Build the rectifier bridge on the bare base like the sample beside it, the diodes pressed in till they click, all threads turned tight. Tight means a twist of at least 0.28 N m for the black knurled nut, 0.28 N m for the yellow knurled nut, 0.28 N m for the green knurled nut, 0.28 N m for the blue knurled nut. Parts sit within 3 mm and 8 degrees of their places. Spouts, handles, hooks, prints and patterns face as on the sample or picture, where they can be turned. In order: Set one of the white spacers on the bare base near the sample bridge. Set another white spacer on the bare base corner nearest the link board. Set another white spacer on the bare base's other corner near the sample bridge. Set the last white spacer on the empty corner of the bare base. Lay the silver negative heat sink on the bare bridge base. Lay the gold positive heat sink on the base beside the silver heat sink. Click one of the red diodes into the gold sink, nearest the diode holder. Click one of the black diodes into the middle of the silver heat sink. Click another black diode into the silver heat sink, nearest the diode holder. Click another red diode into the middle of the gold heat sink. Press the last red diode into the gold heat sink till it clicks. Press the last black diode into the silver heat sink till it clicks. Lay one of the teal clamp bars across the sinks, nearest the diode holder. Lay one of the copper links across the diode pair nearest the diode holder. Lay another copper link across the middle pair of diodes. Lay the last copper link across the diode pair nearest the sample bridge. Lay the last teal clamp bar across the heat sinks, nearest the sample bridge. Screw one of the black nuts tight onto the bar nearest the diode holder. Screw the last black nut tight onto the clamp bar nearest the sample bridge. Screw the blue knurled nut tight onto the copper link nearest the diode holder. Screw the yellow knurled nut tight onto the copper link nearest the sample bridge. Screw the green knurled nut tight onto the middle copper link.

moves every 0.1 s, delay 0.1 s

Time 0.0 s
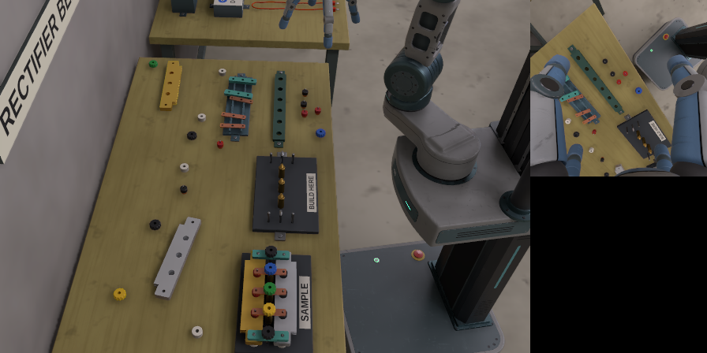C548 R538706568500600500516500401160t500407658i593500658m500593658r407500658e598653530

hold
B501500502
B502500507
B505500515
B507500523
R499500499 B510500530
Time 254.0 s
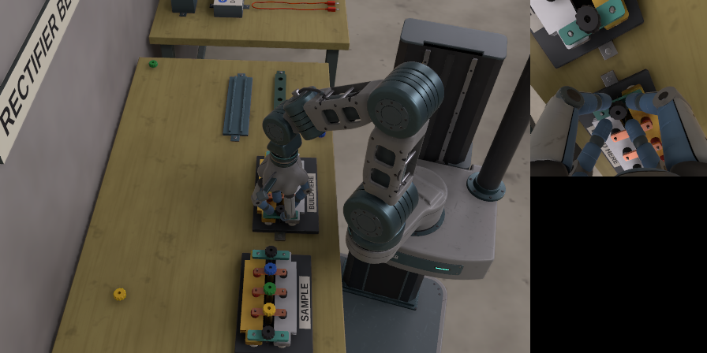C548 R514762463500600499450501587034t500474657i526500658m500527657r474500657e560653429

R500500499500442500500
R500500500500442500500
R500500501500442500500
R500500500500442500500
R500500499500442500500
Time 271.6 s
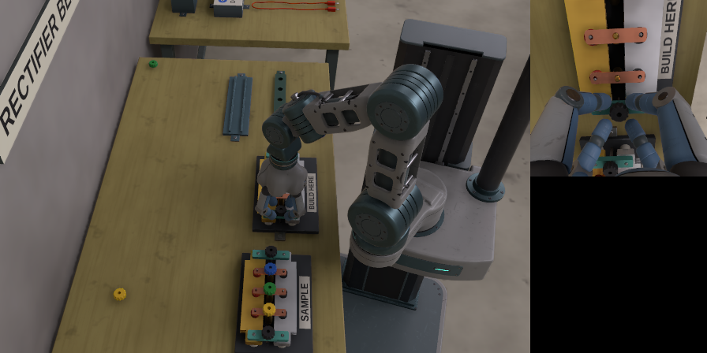C548 R514764462500600500565500424034t500474657i526500658m500526657r474500657e559654429

Rt500504500i495500500r505500500
Rt500504500i494500500m500496500r505500500
Rt500504501i499500500m500496501r505500500
R500500500500502500500t500499500m500496500r500500499
R500501500500511500500t500502498i494500497m500497498r505500497
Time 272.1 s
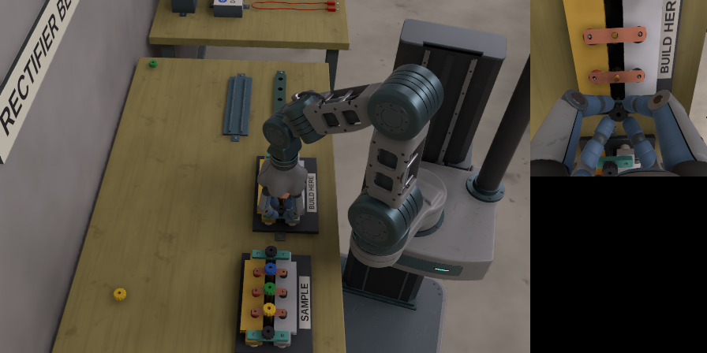C548 R514764462500600500564500423024t500478658i522500658m500521658r479500658e560654429

R500501500500523500500t500506496i487500494m500492495r511500494
R500500500500537500500t500510496i483500492m500487493r516500493
R500500500500549500500t500510496i483500492m500486493r516500493
R500500500500555500500m500487494
R500500500500556500500
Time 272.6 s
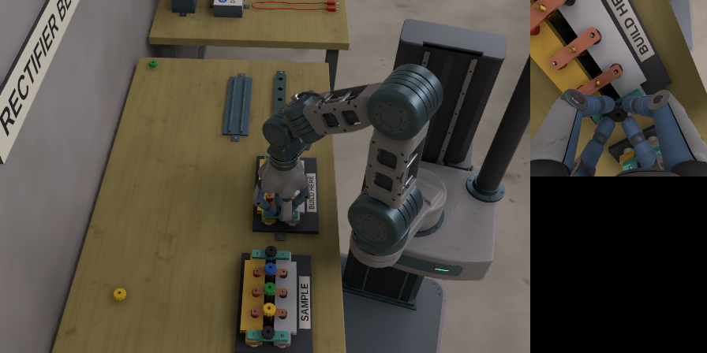C548 R514764462500600500497500400021t500479657i520500657m500520657r480500657e559654429

R500500500500556500500
R500500500500556500500
R500500500499556500500
R500500500499556500500
R501500500500556499500
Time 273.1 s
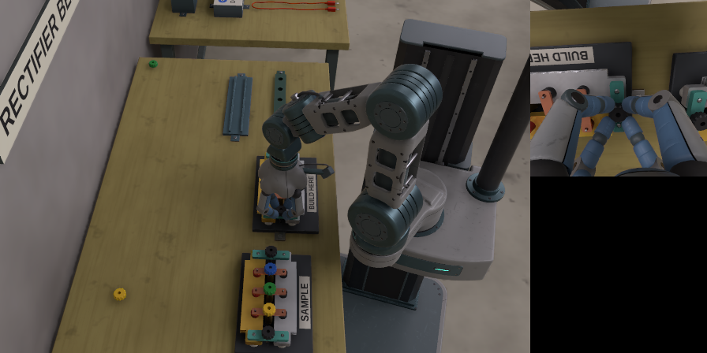C548 R514764462500600500412500452021t500479657i520500657m500520657r480500657e559654429

R501500500500556499500
R501500500500556500500
R501500500500556500500
R501500500500556500500
R501500500499556500500
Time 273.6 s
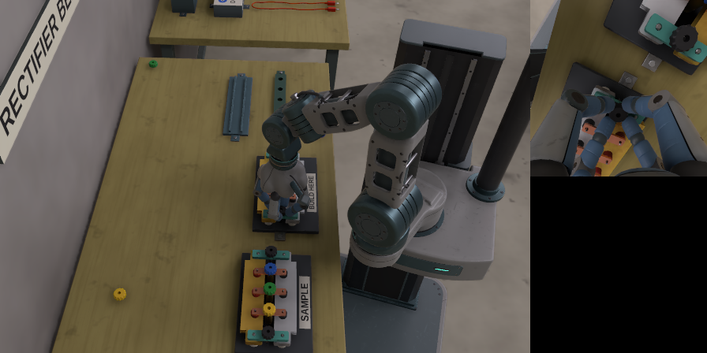C548 R514764462500600500415501552021t500480657i520500657m500520657r480500657e559654429

R501500500499556500500
R501500500500556500500
R501500499500556500500
R500500499500556500500
R500500499500556500500
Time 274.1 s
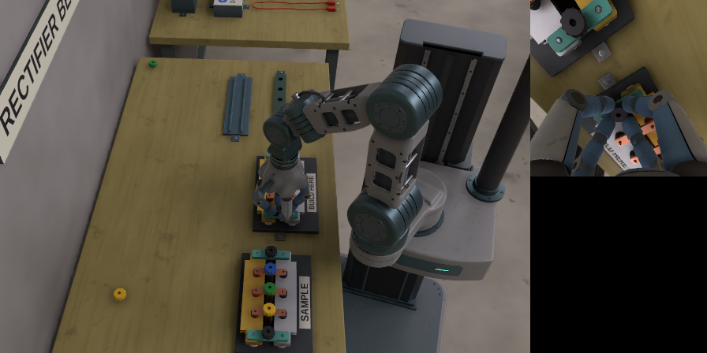C548 R514764462500600499503501600021t500480657i520500658m500520657r480500657e559654429

R500500499500556500500
R500500499500556500500
R500500500500556500500
R500500500500556500500
R500500500500556500500
